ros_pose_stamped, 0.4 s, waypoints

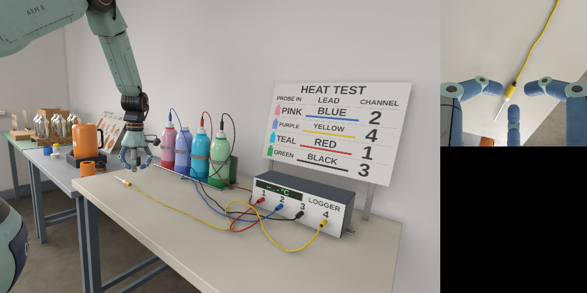R 389 308 69, -2 -2 -100, -100 -8 3, 33, tips 0 -25 133, 21 12 132, -21 12 132. Base. Camera 97 -516 345, 63 75 -20, 77 -64 6
pose: {position: {x: 0.3889, y: 0.3077, z: 0.0685}, orientation: {x: 0.735, y: -0.678, z: -0.001, w: 0.016}}
gripper: {position: 0.0333}
thumb: {thumb_x: 0.0000, thumb_y: -0.0248, thumb_z: 0.1325}
index: {index_x: 0.0213, index_y: 0.0120, index_z: 0.1322}
middle: {middle_x: -0.0212, middle_y: 0.0124, middle_z: 0.1324}
base: {forward: 0.0000, left: 0.0000, turn_left: 0.000}

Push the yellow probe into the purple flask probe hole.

pose: {position: {x: 0.3745, y: 0.3404, z: 0.0465}, orientation: {x: 0.759, y: -0.651, z: 0.004, w: 0.003}}
gripper: {position: 0.0341}
thumb: {thumb_x: 0.0000, thumb_y: -0.0250, thumb_z: 0.1334}
index: {index_x: 0.0213, index_y: 0.0125, index_z: 0.1321}
middle: {middle_x: -0.0222, middle_y: 0.0122, middle_z: 0.1326}
base: {forward: 0.0006, left: 0.0001, turn_left: 0.001}
